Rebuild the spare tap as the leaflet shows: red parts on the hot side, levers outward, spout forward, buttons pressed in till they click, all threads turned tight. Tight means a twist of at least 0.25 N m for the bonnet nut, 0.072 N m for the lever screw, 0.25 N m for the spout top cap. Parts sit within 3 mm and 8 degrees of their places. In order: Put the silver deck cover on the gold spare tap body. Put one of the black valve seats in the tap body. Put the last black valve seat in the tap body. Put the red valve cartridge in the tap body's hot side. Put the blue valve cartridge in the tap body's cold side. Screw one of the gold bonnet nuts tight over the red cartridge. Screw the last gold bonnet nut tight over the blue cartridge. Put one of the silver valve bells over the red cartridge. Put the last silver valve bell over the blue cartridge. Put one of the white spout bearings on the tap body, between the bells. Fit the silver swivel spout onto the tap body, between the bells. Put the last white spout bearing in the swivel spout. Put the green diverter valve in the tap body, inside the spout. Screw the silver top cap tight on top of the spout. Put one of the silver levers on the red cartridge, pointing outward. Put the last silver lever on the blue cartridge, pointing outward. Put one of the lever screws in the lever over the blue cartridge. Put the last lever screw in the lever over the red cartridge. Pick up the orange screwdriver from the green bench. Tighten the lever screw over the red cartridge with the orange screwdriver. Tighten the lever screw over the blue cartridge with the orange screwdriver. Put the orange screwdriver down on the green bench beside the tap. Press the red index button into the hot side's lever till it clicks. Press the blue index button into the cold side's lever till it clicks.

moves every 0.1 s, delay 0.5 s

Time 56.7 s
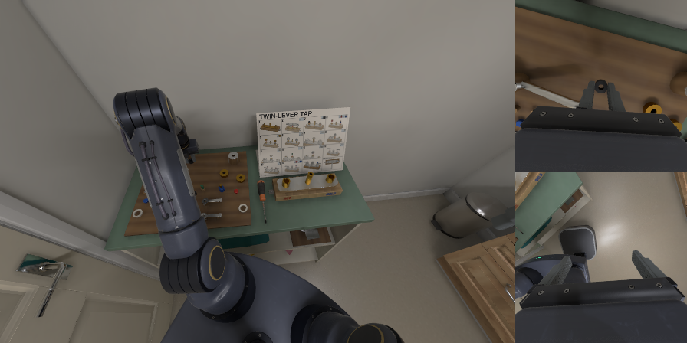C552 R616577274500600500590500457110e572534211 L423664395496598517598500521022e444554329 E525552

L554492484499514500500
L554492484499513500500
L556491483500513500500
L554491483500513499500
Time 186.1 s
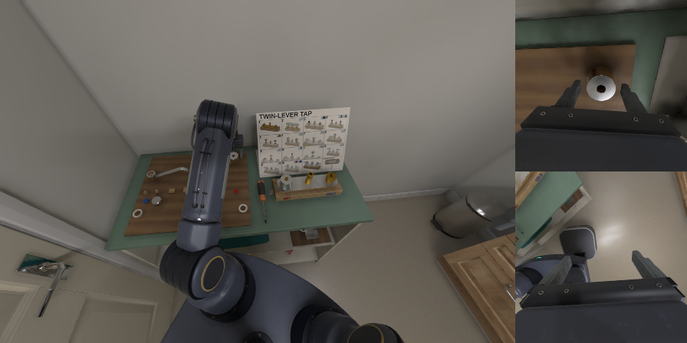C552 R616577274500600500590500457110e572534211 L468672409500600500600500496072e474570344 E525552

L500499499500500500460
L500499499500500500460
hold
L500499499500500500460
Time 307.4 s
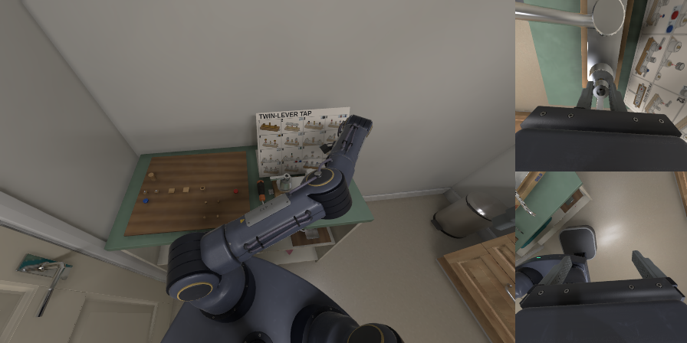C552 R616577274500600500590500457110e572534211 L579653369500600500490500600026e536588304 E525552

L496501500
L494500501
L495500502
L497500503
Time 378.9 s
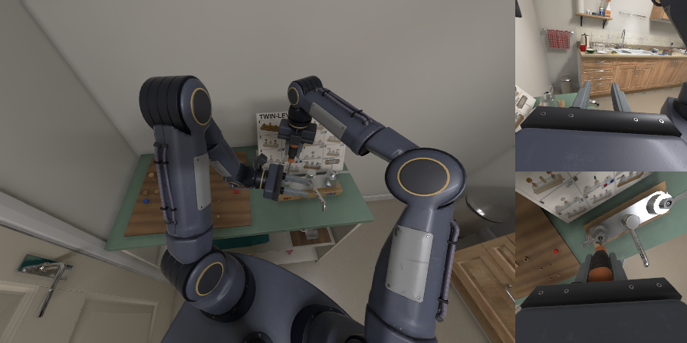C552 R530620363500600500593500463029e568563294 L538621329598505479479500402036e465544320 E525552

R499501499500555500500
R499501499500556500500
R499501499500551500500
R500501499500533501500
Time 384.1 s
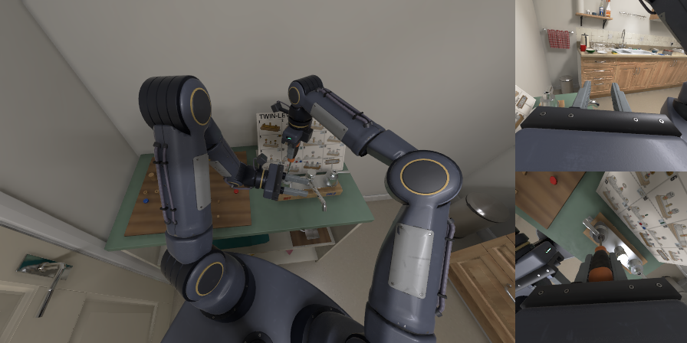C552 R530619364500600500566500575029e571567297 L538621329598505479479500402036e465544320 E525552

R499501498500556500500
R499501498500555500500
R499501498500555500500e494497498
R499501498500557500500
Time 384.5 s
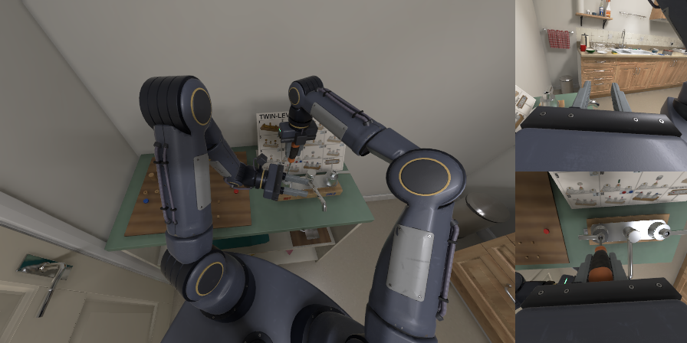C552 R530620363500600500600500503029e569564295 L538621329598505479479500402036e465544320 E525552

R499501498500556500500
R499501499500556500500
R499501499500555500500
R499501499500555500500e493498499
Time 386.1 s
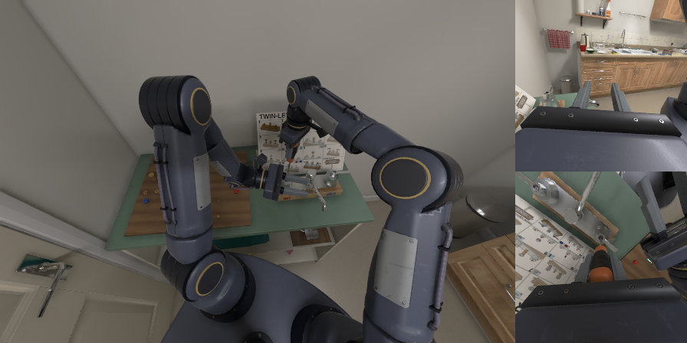C552 R529620363501600500435501424029e559557291 L538621329598505479479500402036e465544320 E525552

R501499498500449500500e510506504
R501498498500449500500
R502499498500449500500
R501499498500449501500
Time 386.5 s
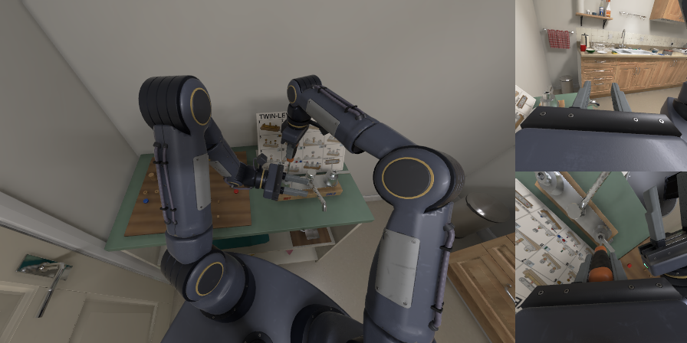C552 R529619363500600500446500416029e560557291 L538621329598505479479500402036e465544320 E525552

R501499498500448501500
R501500499500449500500
R501500499500448500500e507509505
R502499499500448500500
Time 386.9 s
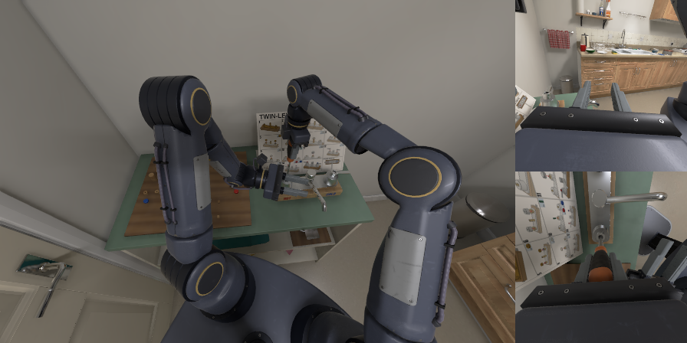C552 R529619363500600500527500404029e564560293 L538621329598505479479500402036e465544320 E525552

R502499499500449500500
R501499499500448500500
R500499499500449500500
R500499499500450500500e505509505
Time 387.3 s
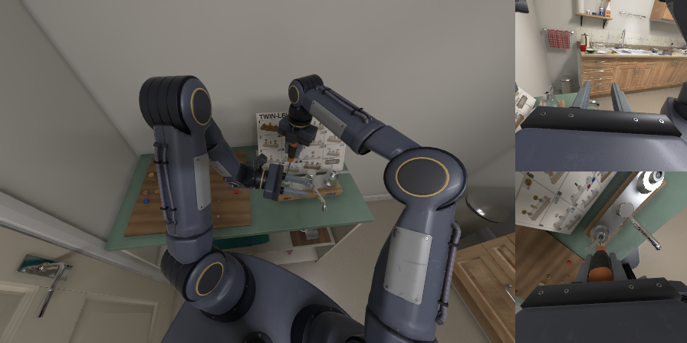C552 R530619363500600500586500449029e566561293 L538621329598505479479500402036e465544320 E525552

R500499499500448500500
R501499500501448500500
R500499500501449500500
R500499499500448500500
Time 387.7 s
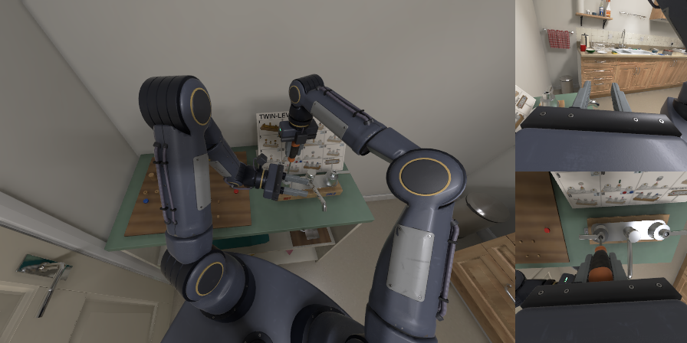C552 R530619363500600500597500524029e569564295 L538621329598505479479500402036e465544320 E525552

R500499499500448500500e503510505
R500499499500449500500
R500499499500448500500
R499499499500449500500
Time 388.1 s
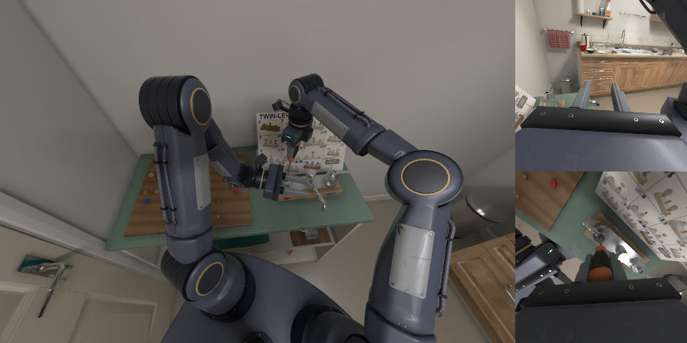C552 R530619363500600500554500584029e571567297 L538621329598505479479500402036e465544320 E525552

R499500499500452500500
R500502499500463500500
R500504499500475500500e503507504
R500503498500487500500
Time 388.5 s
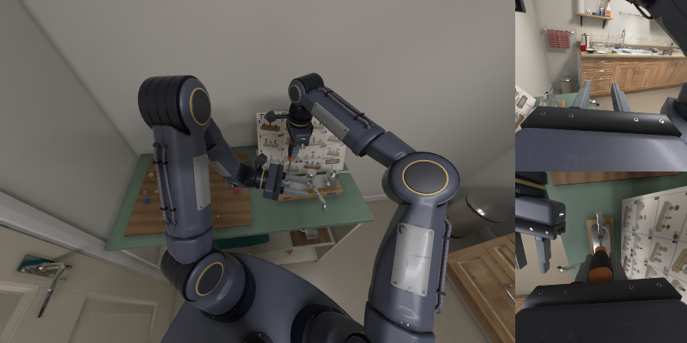C552 R530618364500600500480500598029e572570298 L538621329598505479479500402036e465544320 E525552

hold
R500501498500500501500
hold
R499501499500504501500
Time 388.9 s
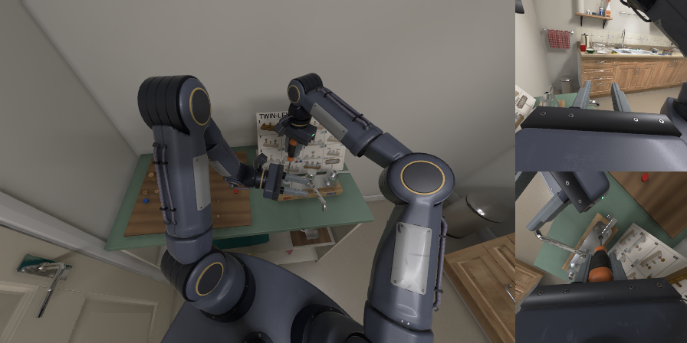C552 R530619364500600500423501564029e572571299 L538621329598505479479500402036e465544320 E525552

R500501499500522500500
R500501499500543500500
R500501498500554500500
R501501498500556500500e499497498
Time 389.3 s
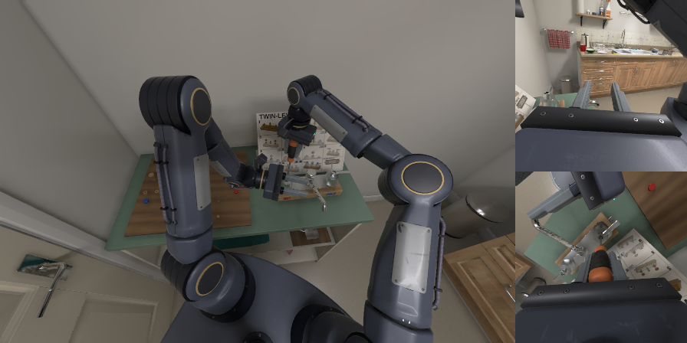C552 R530620364500600500416500554029e573573300 L538621329598505479479500402036e465544320 E525552

R500501498500555500500
R500501498500555500500
R500501497501557500500
R500501497501555500500e499495497
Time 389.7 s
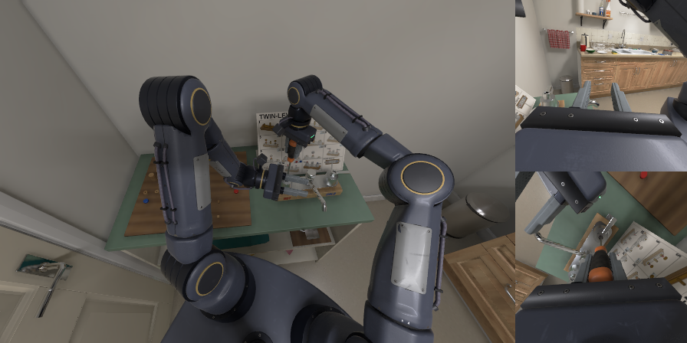C552 R530620364500600500436501577029e573572299 L538621329598505479479500402036e465544320 E525552

R500501498500556501500
R500501498500556501500
R500501498500555500500
R499501498500555500500
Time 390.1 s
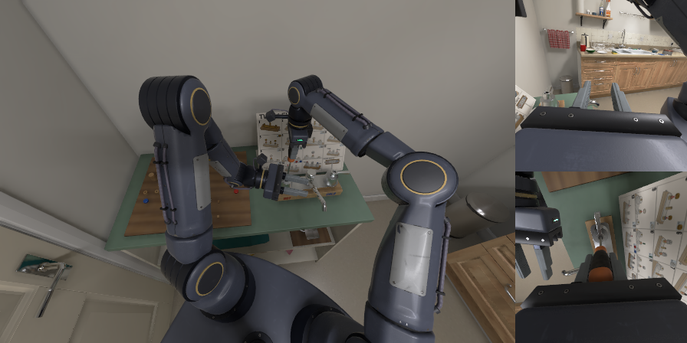C552 R530620364500600500512500599029e571569298 L538621329598505479479500402036e465544320 E525552

R499501498500555500500e497496498
R499501498500555500500
R499501498500555500500
R499501498500555500500
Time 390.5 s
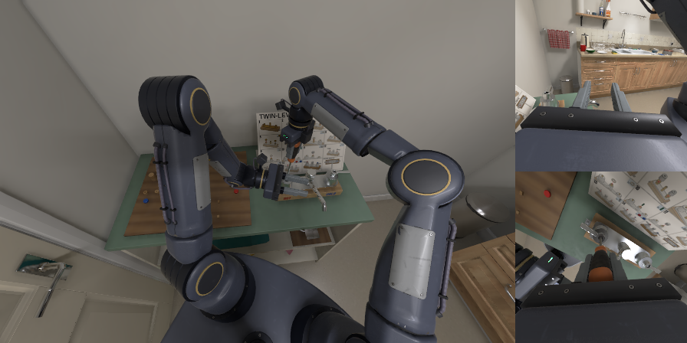C552 R530619363500600500580500560029e571566296 L538621329598505479479500402036e465544320 E525552

R499501498500554500500
R499502498500554500500
R499502498500555500500e494497498
R499502498500553500500
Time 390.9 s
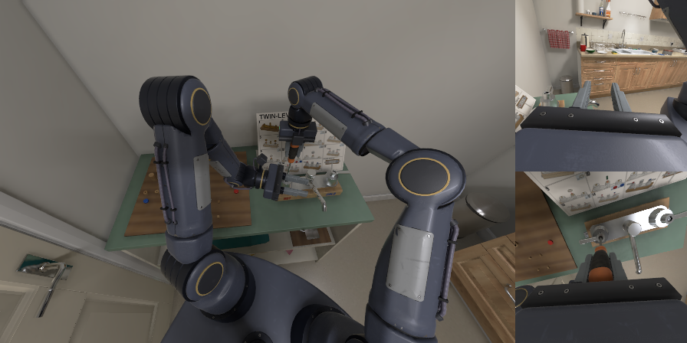C552 R530620363500600500598500482029e568563295 L538621329598505479479500402036e465544320 E525552

R499502499500540501500
R499502499500527501500
R500499499500497500500
hold
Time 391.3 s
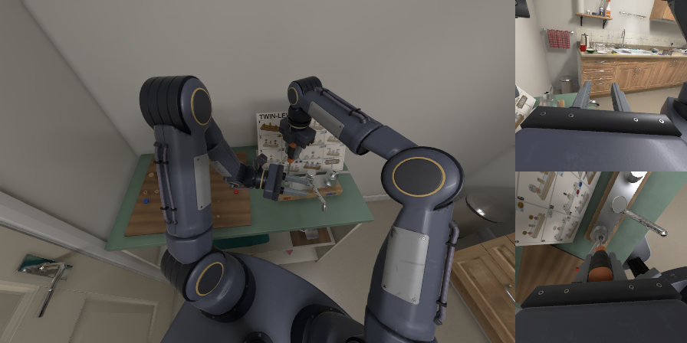C552 R530620363500600500564500423029e565560293 L538621329598505479479500402036e465544320 E525552

hold
hold
hold
R501492498
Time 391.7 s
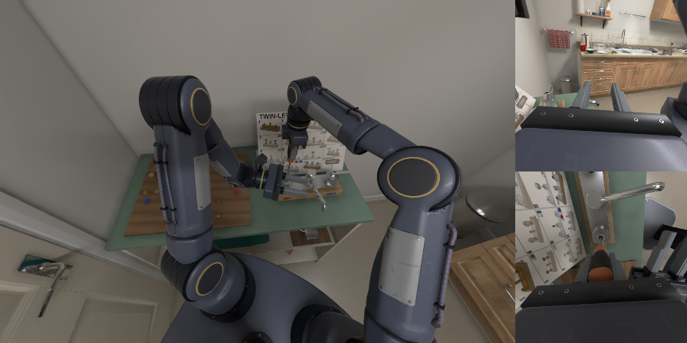C552 R529620363500600500503500400029e563559292 L538621329598505479479500402036e465544320 E525552

R502484498500497500500
R508482499500485500500
R515487501500471500500
R523491502500458500500
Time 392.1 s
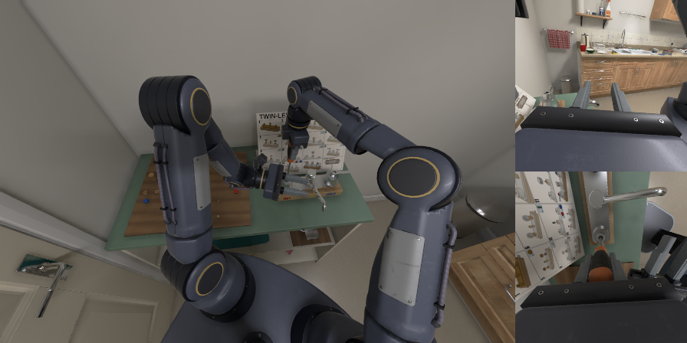C552 R529620363500600500510500400029e563559292 L538621329598505479479500402036e465544320 E525552

R525494502500451500500
R526496501500447500500e520507502
R523498501500446500500e519508502
R522499501500447500500e516508502
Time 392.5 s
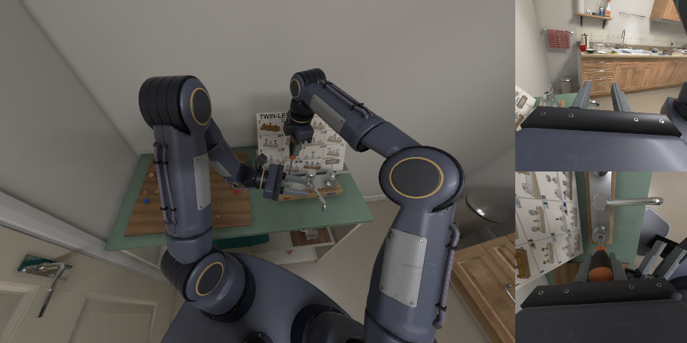C552 R531615363500600500519500402029e563558292 L538621329598505479479500402036e465544320 E525552

R521498501500446500500
R521498501500446500500
R520499502500447500500
R520500501500447499500
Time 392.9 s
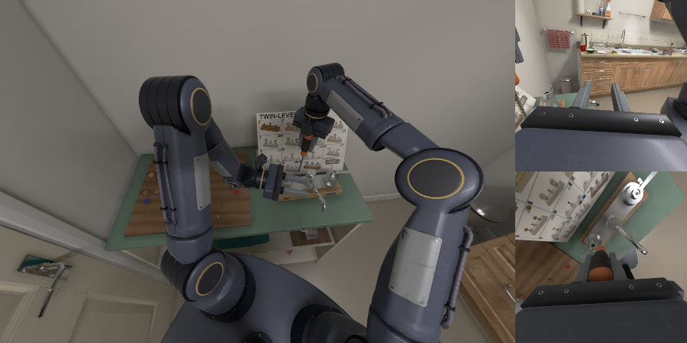C552 R542612365500600500583500445029e570560292 L538621329598505479479500402036e465544320 E525552

R520499501501447499500
R521499501501446500500e514510502
R521499501500447500500
R521500501500447500500
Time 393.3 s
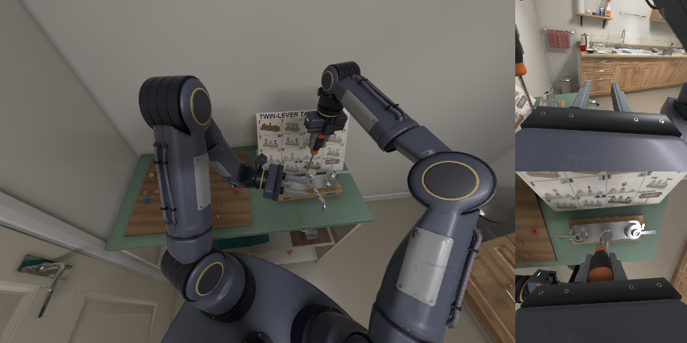C552 R551612366500600500598500522029e576563292 L538621329598505479479500402036e465544320 E525552

R521500502500446500500
R523501502500446499500
R522501501500448499500
R524502501501448500500
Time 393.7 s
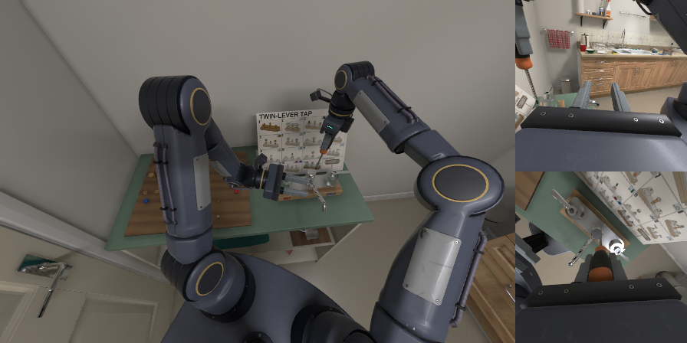C552 R560612367500600501552500585029e582566292 L538621329598505479479500402036e465544320 E525552

R524504502501452500500e511511502
R519506502500463500500
R513508500500474500500
R506506499500486500500
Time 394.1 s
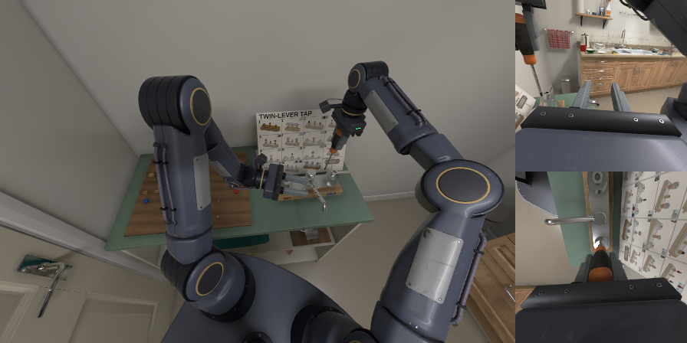C552 R569612368500600500476500597029e585569293 L538621329598505479479500402036e464544320 E525552

R502503499
hold
hold
R499499498
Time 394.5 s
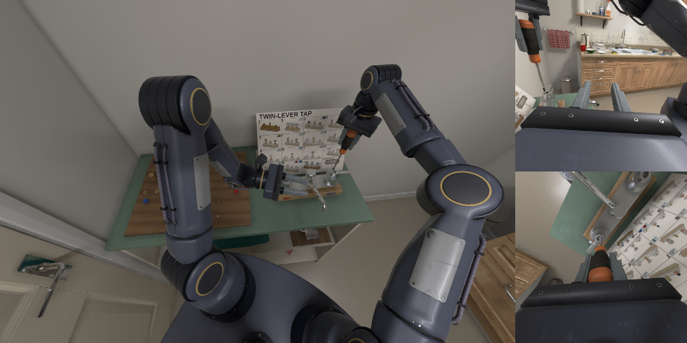C552 R578615369499600500423500564029e589573293 L538621329598505479479500402036e464544320 E525552

hold
hold
hold
R500500499500500499500
R500501499
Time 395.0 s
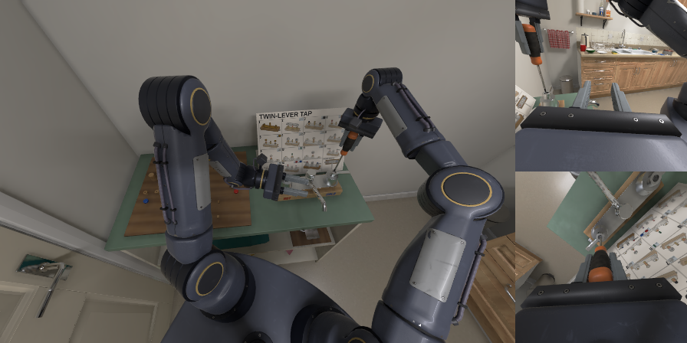C552 R580617369499600500419500558029e591574293 L538621329598505479479500402036e465544320 E525552

R499503499
R499504498
R500505498
R500505499
R500505499
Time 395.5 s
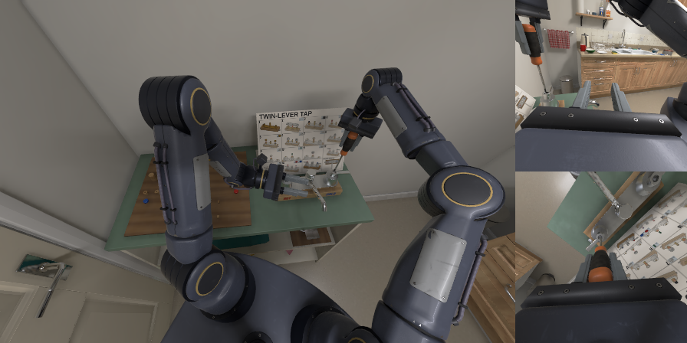C552 R579617369500600500419500558029e590574293 L538621329598505479479500402036e464544320 E525552

R500499499
hold
hold
hold
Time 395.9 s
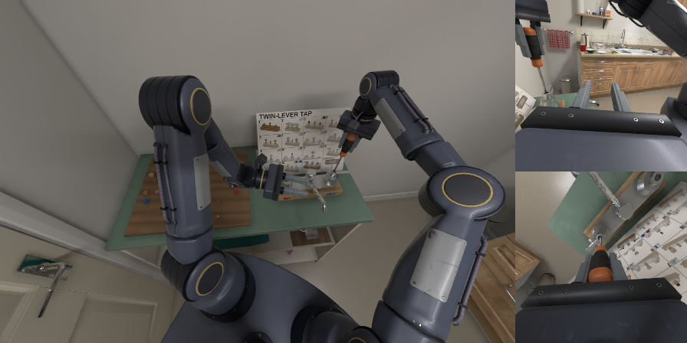C552 R579618369500600500419500558029e591574293 L538621329598505479479500402036e464544320 E525552

hold
hold
R500500499501508500500
R500500499501518500500
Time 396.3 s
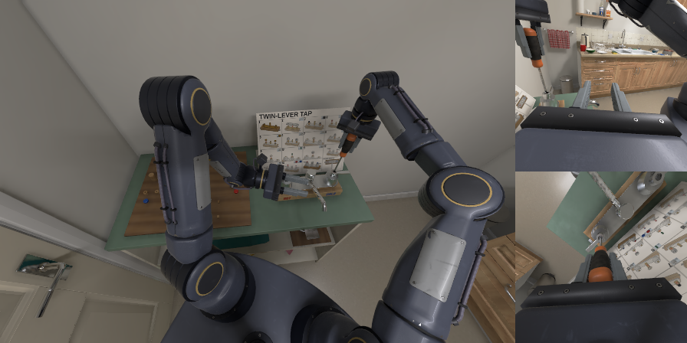C552 R580619369500600500419500558029e591574293 L538621329598505479479500402036e465544320 E525552

R500500499501534500500
R499501499500548500500
R499501499501554500500
R500501499501555500500e499499500
R500501499501557501500
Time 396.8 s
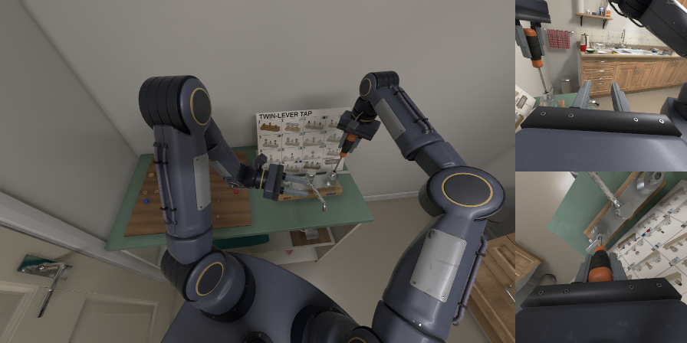C552 R579619369500600500421500562029e591574293 L538621329598505479479500402036e464544320 E525552

R500501498501556501500
R499501498501556500500
R499501498501556500500
R499501499500556501500
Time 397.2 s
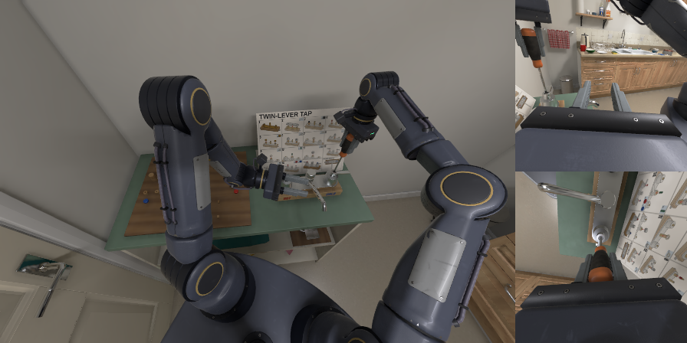C552 R580619369501600500473500596029e590572292 L538621329598505479479500402036e465544320 E525552

R499501499500555501500e498499500
R498501498501556500500
R498501498501555500500
R499501499501556501500
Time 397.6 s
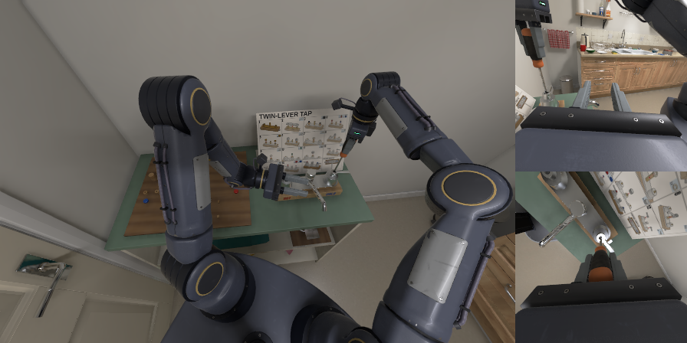C552 R580619369501600500554499584029e589570291 L538621329598505479479500402036e465544320 E525552

R499501499500557501500e497499499
R498501499500555500500
R498501499501555500500
R498501499501557500500
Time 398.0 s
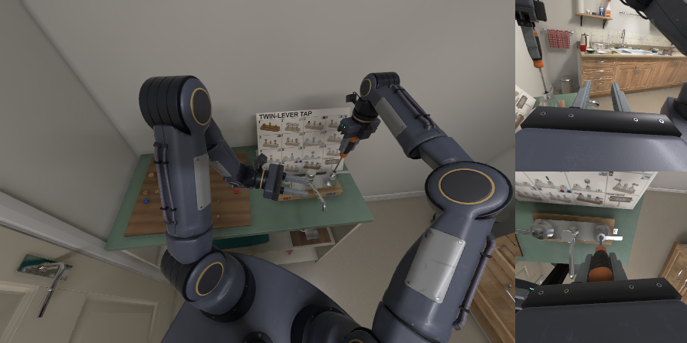C552 R580619368501600500599499516029e588568291 L538621329598505479479500402036e465544320 E525552

R498501499501557501500
R498501500500556501500e496499501
R499501500500555500500
R499501500501556500500
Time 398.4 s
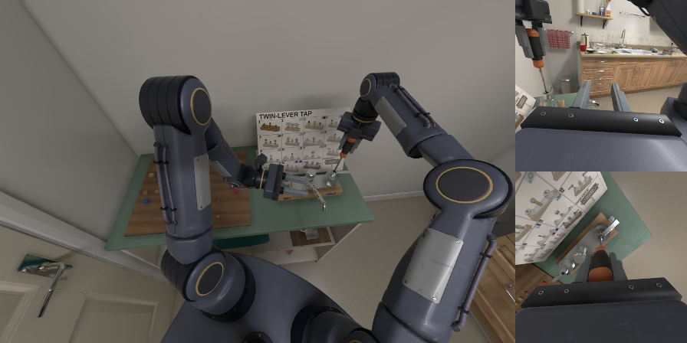C552 R579619368501600500579500438029e586566290 L538621329598505479479500402036e465544320 E525552

R499501499501555500500
R499501500501555501500
R499501500500552501500e496502502
R499501500500533500500
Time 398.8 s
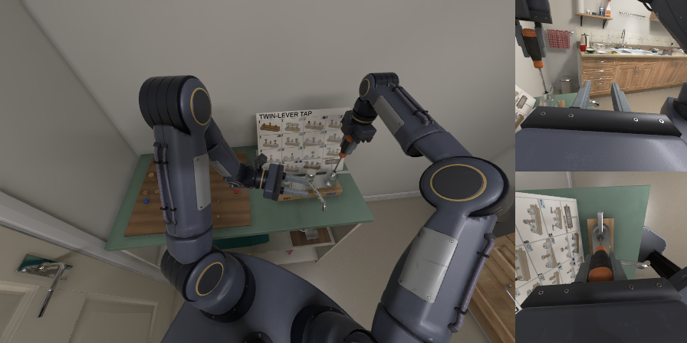C552 R579619369501600500506500400029e583564290 L538621329598505479479500402036e465544320 E525552

R499501499500512500500
hold
hold
R499498498501494501500
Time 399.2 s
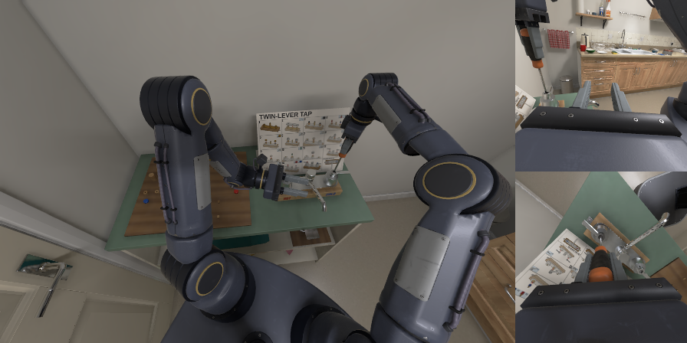C552 R579619369501600500430501428029e580563290 L538622329598505479479500402036e465545321 E525552

R499496498500485501500
R499495499500470501500
R500497498500456500500
R501499497500450500500
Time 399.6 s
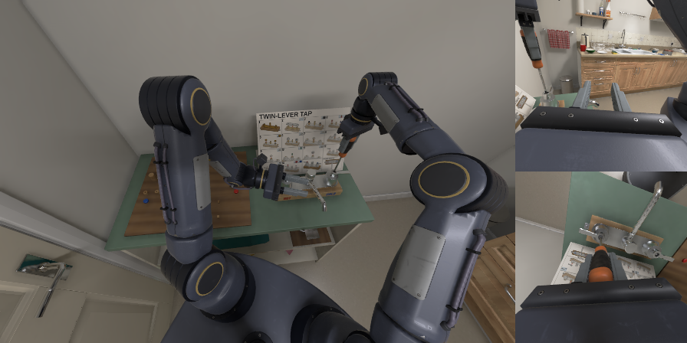C552 R579619369501600500412501453029e580563291 L538621329598505479479500402036e465544320 E525552

R501499497500448500500
R500499498500448500500
R500499498500448500500
R500499498500449500500e507507502
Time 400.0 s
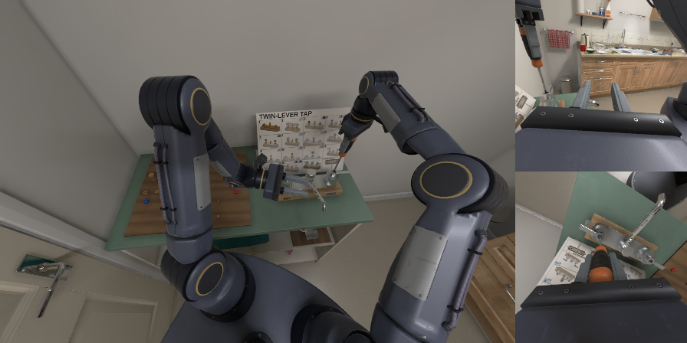C552 R579618369500600500425500433029e580563290 L538621329598505479479500402036e465544320 E525552

R501499498500449500500
R502499498500449500500
R501499499500449499500
R500499499500449499500
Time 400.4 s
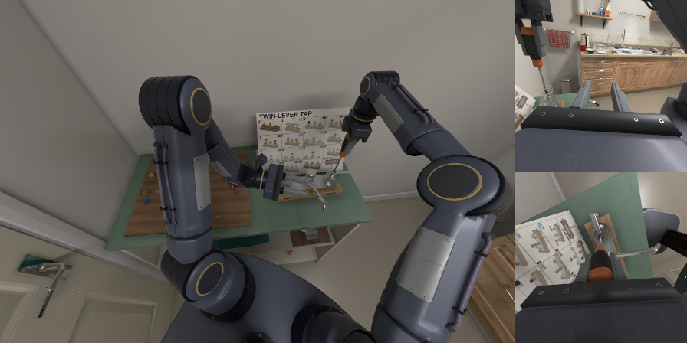C552 R579618369500600500492500400029e582563290 L538621329598505479479500402036e465544320 E525552

R500499499500448500500
R501499499499448500500e506508503
R501500499500449499500
R501500499500448500500
